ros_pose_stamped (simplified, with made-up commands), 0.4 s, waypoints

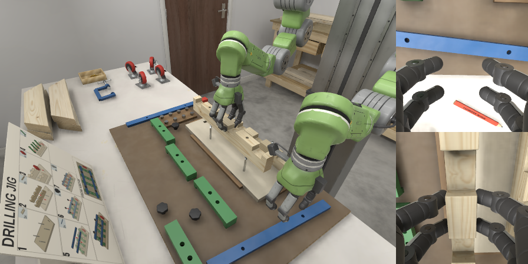R 423 -92 1031, 1 0 -100, -100 0 -1, 23, tips 18 -20 145, 18 19 146, -18 19 146, -18 -20 146. L 482 235 1011, -1 -1 -100, -100 0 1, 41, tips 18 29 147, 18 -28 147, -18 -28 147, -18 29 147. Base. Camera 828 401 1481, -40 -68 -61, -86 52 -1
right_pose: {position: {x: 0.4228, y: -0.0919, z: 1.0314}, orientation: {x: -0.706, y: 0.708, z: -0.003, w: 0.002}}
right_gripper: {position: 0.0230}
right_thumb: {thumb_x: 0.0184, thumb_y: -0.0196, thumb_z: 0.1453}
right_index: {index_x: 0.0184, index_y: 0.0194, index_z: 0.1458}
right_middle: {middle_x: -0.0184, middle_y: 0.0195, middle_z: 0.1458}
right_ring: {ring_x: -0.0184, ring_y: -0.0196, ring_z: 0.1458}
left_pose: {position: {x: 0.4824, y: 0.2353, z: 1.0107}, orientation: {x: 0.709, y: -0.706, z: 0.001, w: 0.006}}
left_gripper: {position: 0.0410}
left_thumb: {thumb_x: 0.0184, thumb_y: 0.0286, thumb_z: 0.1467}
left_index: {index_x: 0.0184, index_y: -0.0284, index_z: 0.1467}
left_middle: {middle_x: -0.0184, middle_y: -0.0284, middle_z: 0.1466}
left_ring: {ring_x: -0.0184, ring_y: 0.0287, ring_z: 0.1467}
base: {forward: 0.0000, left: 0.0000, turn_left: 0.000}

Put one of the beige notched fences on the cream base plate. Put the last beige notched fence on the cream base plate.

right_pose: {position: {x: 0.4176, y: -0.0872, z: 1.0313}, orientation: {x: -0.709, y: 0.705, z: 0.000, w: 0.004}}
right_gripper: {position: 0.0083}
right_thumb: {thumb_x: 0.0184, thumb_y: 0.0089, thumb_z: 0.1297}
right_index: {index_x: 0.0184, index_y: -0.0215, index_z: 0.1209}
right_middle: {middle_x: -0.0184, middle_y: -0.0214, middle_z: 0.1209}
right_ring: {ring_x: -0.0184, ring_y: 0.0213, ring_z: 0.1210}
left_pose: {position: {x: 0.4844, y: 0.2425, z: 1.0116}, orientation: {x: 0.709, y: -0.705, z: 0.000, w: 0.001}}
left_gripper: {position: 0.0414}
left_thumb: {thumb_x: 0.0184, thumb_y: 0.0284, thumb_z: 0.1462}
left_index: {index_x: 0.0184, index_y: -0.0286, index_z: 0.1463}
left_middle: {middle_x: -0.0184, middle_y: -0.0286, middle_z: 0.1462}
left_ring: {ring_x: -0.0184, ring_y: 0.0284, ring_z: 0.1462}
base: {forward: -0.0001, left: -0.0001, turn_left: 0.000}
